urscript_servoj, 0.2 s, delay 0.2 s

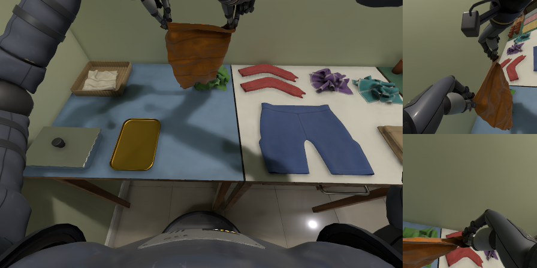R joints 117 17 -107 86 60 -87 96, 664 -95 283, 29 -15 -95, 84 -43 33, 0, tips 17 39 126, 26 49 125, 9 51 127, -10 43 56, -22 42 51. L joints 79 34 -51 84 78 -65 -3, 663 106 282, 23 -23 -95, -67 67 -33, 0, tips 16 -44 125, 26 -52 126, 4 -49 126, -10 -43 56, -22 -42 51. Torso joints 618. Base. Head 0 57. Camera 120 0 515, 54 0 -84, 0 -100 0
servoj([2.0429, 0.2961, -1.8756, 1.5024, 1.0530, -1.5200, 1.6682]) # right
rq_move(255) # right
set_thumb([0.017, 0.039, 0.126]) # right
set_index([0.026, 0.049, 0.125]) # right
set_middle([0.009, 0.051, 0.127]) # right
set_ring([-0.010, 0.043, 0.056]) # right
set_little([-0.022, 0.042, 0.051]) # right
servoj([1.3832, 0.6010, -0.8944, 1.4638, 1.3683, -1.1332, -0.0448]) # left
rq_move(255) # left
set_thumb([0.016, -0.044, 0.125]) # left
set_index([0.026, -0.052, 0.126]) # left
set_middle([0.004, -0.049, 0.126]) # left
set_ring([-0.010, -0.043, 0.056]) # left
set_little([-0.022, -0.042, 0.051]) # left
set_torso([0.618])
set_base([0.000, 0.000, 0.0000])
set_head([-0.0009, 0.9996])

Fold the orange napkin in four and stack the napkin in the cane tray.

servoj([2.0381, 0.3614, -1.8794, 1.6695, 1.0644, -1.5308, 1.7380]) # right
set_thumb([0.017, 0.061, 0.118]) # right
set_index([0.021, 0.039, 0.121]) # right
set_middle([0.005, 0.041, 0.121]) # right
set_ring([-0.011, 0.043, 0.056]) # right
set_little([-0.021, 0.041, 0.051]) # right
servoj([1.3386, 0.6801, -0.9281, 1.6267, 1.3490, -1.1287, 0.0560]) # left
set_thumb([0.017, -0.064, 0.118]) # left
set_index([0.021, -0.038, 0.120]) # left
set_middle([0.006, -0.039, 0.121]) # left
set_base([0.000, 0.000, -0.0001])
